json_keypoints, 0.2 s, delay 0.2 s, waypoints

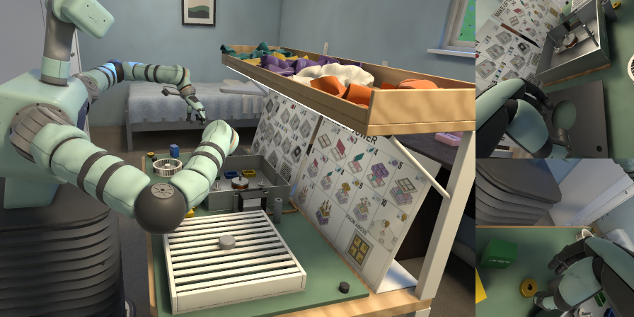R 422 -124 79, 0 0 -100, -49 87 0, 36, tips 13 14 105, 18 62 105, 3 64 105. L 499 284 146, 1 0 -100, -64 77 0, 19, tips 14 -17 90, 14 -61 92, 5 -36 62. Base. Camera 296 -978 521, 27 89 -37, 96 -27 4
{"right": {"points": [421.6, -125.0, 198.9, 435.4, -148.7, 78.8, 407.7, -100.1, 79.1], "thumb": [12.9, 14.5, 104.5], "index": [17.7, 62.0, 105.1], "middle": [3.2, 64.1, 105.1]}, "left": {"points": [497.9, 284.2, 265.5, 486.2, 299.5, 145.5, 511.1, 269.5, 145.6], "thumb": [13.7, -17.2, 90.3], "index": [13.7, -61.3, 91.6], "middle": [5.3, -36.4, 62.1]}, "base": [0.0, 0.0, 0.000]}

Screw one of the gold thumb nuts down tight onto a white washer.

{"right": {"points": [421.3, -124.8, 188.3, 436.1, -150.8, 68.3, 406.6, -98.9, 68.3], "thumb": [12.8, 13.1, 104.5], "index": [17.7, 65.2, 105.2], "middle": [3.1, 65.5, 105.2]}, "left": {"points": [497.6, 284.2, 265.4, 485.8, 299.6, 145.3, 511.0, 269.3, 145.4], "thumb": [12.8, -17.1, 90.4], "index": [14.3, -61.4, 91.5], "middle": [5.3, -36.5, 61.8]}, "base": [0.3, 0.4, 0.000]}
